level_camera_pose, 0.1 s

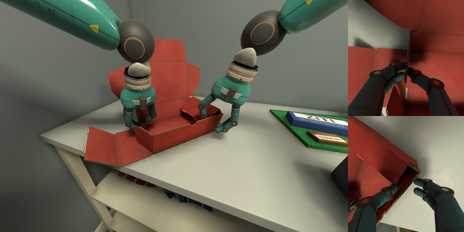R 120 192 313, -22 96 17, 89 27 -38, 32, tips 0 -25 145, 12 24 147, -12 24 147. L -109 205 322, -15 95 26, 87 0 49, 0, tips 0 8 146, 12 -7 147, -12 -9 147. Base. Head 0 28. Camera 1067, 0 47 88, 100 0 0
R530548328478596517589527462032t500500500i500500500m500500500 L473551331485595526587500549000t500500500i500500500m500500500 B500500500 E500500

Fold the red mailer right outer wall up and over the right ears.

R531549328479596516589526462028t500504499 Lt500467477i500526485m500524486
